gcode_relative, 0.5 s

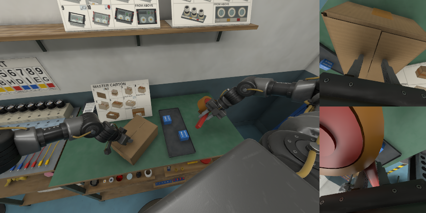R 386 -487 200, 25 53 -81, -81 -35 -47, 22. L 528 -46 119, 19 -38 -91, 90 44 0, 46. Base. Head -29 45. Camera 120 -40 755, 61 -34 -71, -49 -87 0

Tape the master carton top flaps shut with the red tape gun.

T1 G91 G1 X35.1 Y56.1 Z43.2 A26.2 B-2.4 C-22.7 S0.3
T2 G91 G1 X0.0 Y0.0 Z0.0 A0.0 B0.0 C0.0 S46.1
